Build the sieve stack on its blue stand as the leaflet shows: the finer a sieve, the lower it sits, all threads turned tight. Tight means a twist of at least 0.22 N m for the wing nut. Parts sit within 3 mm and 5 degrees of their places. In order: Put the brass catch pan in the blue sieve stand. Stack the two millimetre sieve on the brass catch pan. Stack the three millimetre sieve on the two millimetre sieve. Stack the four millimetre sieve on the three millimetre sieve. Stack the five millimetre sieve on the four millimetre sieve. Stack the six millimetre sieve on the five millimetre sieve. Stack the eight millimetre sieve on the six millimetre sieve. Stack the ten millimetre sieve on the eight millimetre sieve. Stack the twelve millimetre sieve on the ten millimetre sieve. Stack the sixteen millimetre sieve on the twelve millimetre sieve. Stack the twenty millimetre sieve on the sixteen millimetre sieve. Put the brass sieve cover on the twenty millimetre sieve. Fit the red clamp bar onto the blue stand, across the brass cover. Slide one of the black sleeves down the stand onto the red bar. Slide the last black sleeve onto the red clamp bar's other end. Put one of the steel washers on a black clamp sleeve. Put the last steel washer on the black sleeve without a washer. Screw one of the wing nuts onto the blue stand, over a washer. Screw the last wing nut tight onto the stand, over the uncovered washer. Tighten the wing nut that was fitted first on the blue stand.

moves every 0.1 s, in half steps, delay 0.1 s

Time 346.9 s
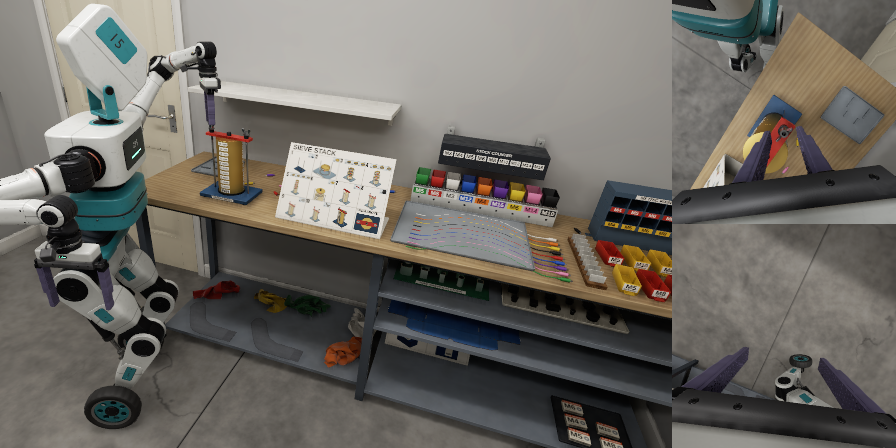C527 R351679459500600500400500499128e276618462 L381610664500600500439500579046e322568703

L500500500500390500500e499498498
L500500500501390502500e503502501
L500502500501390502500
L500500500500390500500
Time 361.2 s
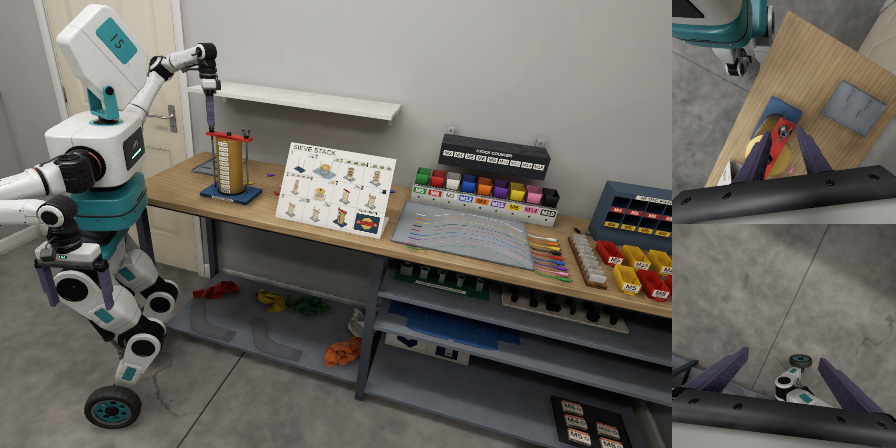C527 R351679459500600500400500499128e276618462 L381611664500600500456500590046e322568703

L500498500500390500500e502504503
L501502502500390500500e504504502
L500500500500388500500
L500500500500388500500e499498498
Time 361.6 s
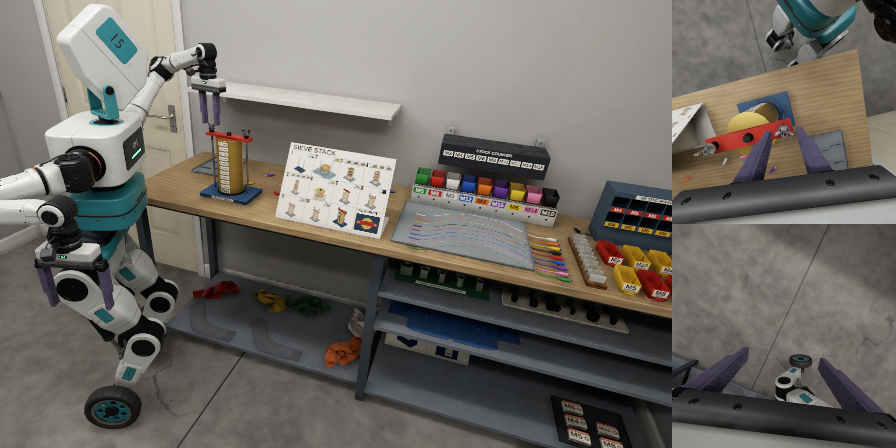C527 R351679459500600500400500499128e276618462 L381611664500600500404500528046e322568704

L500500500500390500500
L500502500501396502460
L499500498501420502460
L499500498500450500460
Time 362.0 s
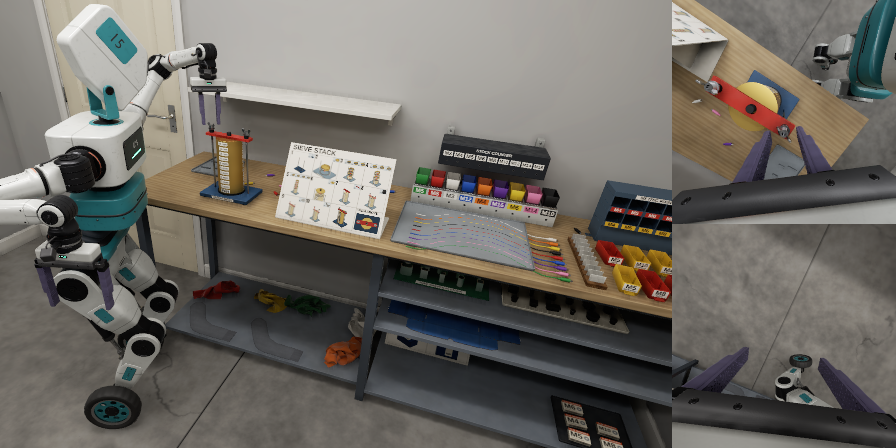C527 R351679459500600500400500499128e276618462 L381611664500600500412500452046e321566703

L500502500500476500460
L499502503500492500477
hold
hold
